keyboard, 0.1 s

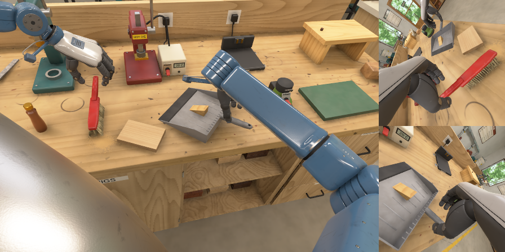R 197 613 624, 23 97 -9, 42 -1 91, 61, tips 21 25 177, 30 109 178, 5 107 178, -18 108 173, -39 110 155. L -333 596 739, -7 98 21, -99 -5 -10, 61, tips 22 -25 176, 30 -107 178, 5 -107 178, -18 -108 172, -39 -109 155. Camera 706, 5 75 66, 100 -6 0

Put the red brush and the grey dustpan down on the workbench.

R> d1 r21 s8 L> d2 r21 s9 z2
